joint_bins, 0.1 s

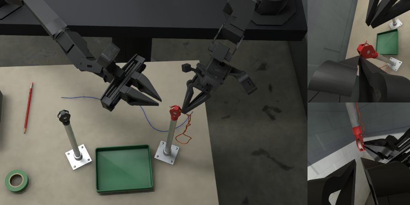R joints 41 47 49 -49 -20 50, 591 67 313, 55 83 12, -83 55 0, 11. L joints 30 25 62 7 40 103, 610 140 303, 66 -46 -60, -66 2 -75, 2. Camera 1031 22 1178, -45 4 -89, 1 100 4

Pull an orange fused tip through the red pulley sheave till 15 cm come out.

128 131 124 127 127 128 41 128 128 128 128 128 128 5
